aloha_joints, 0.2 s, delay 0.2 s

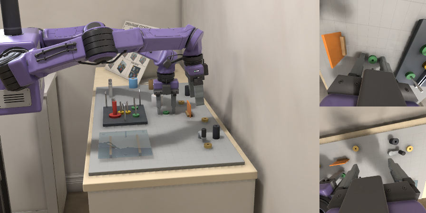R joints 112 28 61 61 -39 -95 61, 655 -235 129, 10 -1 -99, -9 -100 0, 88. L joints 99 -7 63 46 -36 -91 -24, 590 -46 26, 0 0 -100, -99 16 0, 46. Torso joints 673. Base. Camera 230 -1585 574, 20 93 -32, 98 -22 -2
[1.728, -0.130, 1.097, 0.809, -0.633, -1.594, -0.415, 0.49, 1.958, 0.486, 1.065, 1.064, -0.675, -1.666, 1.071, 0.93, 0.673, 0.000, 0.000, 0.000]

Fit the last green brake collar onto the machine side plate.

[1.744, -0.120, 1.101, 0.827, -0.625, -1.603, -0.407, 0.16, 1.958, 0.487, 1.065, 1.064, -0.675, -1.666, 1.071, 0.93, 0.673, 0.000, 0.000, 0.000]
